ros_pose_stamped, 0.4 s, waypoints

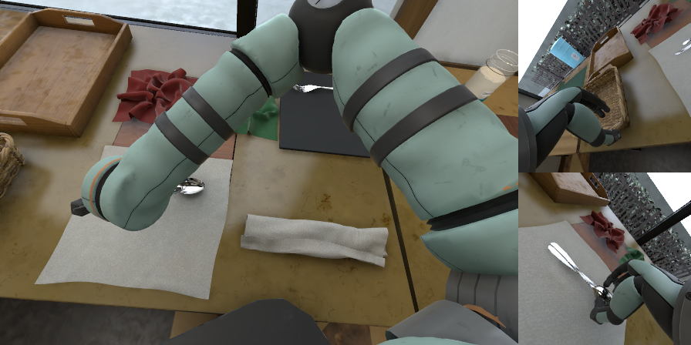R 454 8 45, 0 -1 -100, 92 -39 0, 14, tips 13 20 92, 14 55 92, 5 37 53. L 419 349 143, 0 0 -100, -100 -1 0, 34, tips 13 -16 104, 18 -63 105, 3 -62 105. Base. Head -23 46. Camera 192 -30 498, 44 -27 -85, -38 -92 10
right_pose: {position: {x: 0.4538, y: 0.0079, z: 0.0451}, orientation: {x: 0.833, y: 0.554, z: -0.003, w: 0.001}}
right_gripper: {position: 0.0136}
right_thumb: {thumb_x: 0.0129, thumb_y: 0.0201, thumb_z: 0.0918}
right_index: {index_x: 0.0144, index_y: 0.0552, index_z: 0.0920}
right_middle: {middle_x: 0.0054, middle_y: 0.0373, middle_z: 0.0530}
left_pose: {position: {x: 0.4191, y: 0.3489, z: 0.1425}, orientation: {x: -0.711, y: 0.704, z: 0.001, w: 0.000}}
left_gripper: {position: 0.0340}
left_thumb: {thumb_x: 0.0129, thumb_y: -0.0160, thumb_z: 0.1040}
left_index: {index_x: 0.0179, index_y: -0.0628, index_z: 0.1054}
left_middle: {middle_x: 0.0034, middle_y: -0.0624, middle_z: 0.1052}
base: {forward: 0.0000, left: 0.0000, turn_left: 0.000}
head: {pan: -0.399, tilt: 0.800}

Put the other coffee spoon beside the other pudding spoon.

right_pose: {position: {x: 0.4553, y: 0.0327, z: 0.0324}, orientation: {x: 0.832, y: 0.554, z: -0.002, w: 0.000}}
right_gripper: {position: 0.0000}
right_thumb: {thumb_x: 0.0123, thumb_y: 0.0236, thumb_z: 0.0901}
right_index: {index_x: 0.0156, index_y: 0.0478, index_z: 0.0885}
right_middle: {middle_x: 0.0054, middle_y: 0.0373, middle_z: 0.0529}
left_pose: {position: {x: 0.4190, y: 0.3496, z: 0.1423}, orientation: {x: -0.711, y: 0.704, z: 0.001, w: 0.000}}
left_gripper: {position: 0.0339}
left_thumb: {thumb_x: 0.0130, thumb_y: -0.0167, thumb_z: 0.1040}
left_index: {index_x: 0.0179, index_y: -0.0621, index_z: 0.1053}
left_middle: {middle_x: 0.0035, middle_y: -0.0621, middle_z: 0.1051}
base: {forward: 0.0001, left: 0.0001, turn_left: 0.001}
head: {pan: -0.397, tilt: 0.800}
